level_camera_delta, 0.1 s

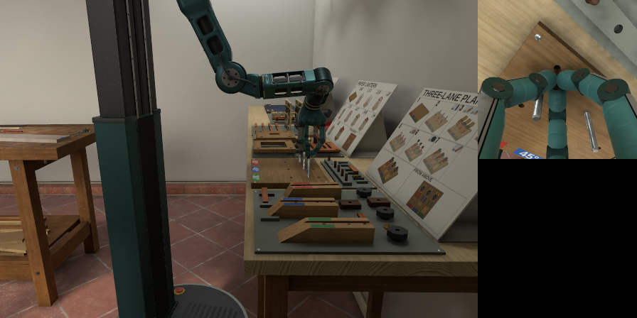R 231 273 1074, 0 100 0, 14 0 -99, 3, tips 0 -10 152, 7 4 152, -10 6 152. Base. Camera 321, 0 26 96, 100 1 0

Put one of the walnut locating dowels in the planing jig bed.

R500504500500500500497t500509495i487493492m513492492 B500500500
